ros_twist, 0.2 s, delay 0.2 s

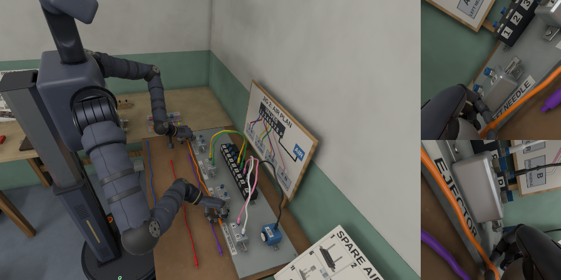R 392 -412 12, 6 -63 -77, 96 -18 22, 2, tips 17 34 107, 19 56 108, 6 44 70, -10 41 63, -22 40 56. L 461 95 32, 26 30 -92, -96 18 -21, 1, tips 18 -34 106, 19 -57 108, 6 -44 68, -10 -41 60, -21 -41 54. Base. Camera 97 -815 843, 38 68 -63, 89 -46 4

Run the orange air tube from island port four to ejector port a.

right_twist: {linear: {x: -0.043, y: 0.131, z: 0.095}, angular: {x: 0.11, y: -0.03, z: 0.02}}
right_gripper: {position: 0.000}
right_thumb: {thumb_x: 0.000, thumb_y: 0.000, thumb_z: 0.000}
right_index: {index_x: 0.000, index_y: 0.000, index_z: 0.000}
right_middle: {middle_x: 0.000, middle_y: 0.000, middle_z: -0.005}
right_ring: {ring_x: 0.000, ring_y: 0.000, ring_z: -0.005}
right_little: {little_x: -0.001, little_y: 0.006, little_z: -0.007}
left_twist: {linear: {x: 0.046, y: 0.114, z: -0.003}, angular: {x: 0.00, y: 0.00, z: 0.00}}
left_gripper: {position: 0.000}
left_thumb: {thumb_x: 0.000, thumb_y: 0.000, thumb_z: 0.000}
left_index: {index_x: 0.000, index_y: 0.000, index_z: 0.000}
left_middle: {middle_x: 0.000, middle_y: 0.000, middle_z: 0.000}
left_ring: {ring_x: 0.000, ring_y: 0.000, ring_z: 0.000}
left_little: {little_x: 0.000, little_y: 0.000, little_z: 0.000}
cmd_vel: {linear: {x: 0.000, y: 0.000}, angular: {z: 0.00}}
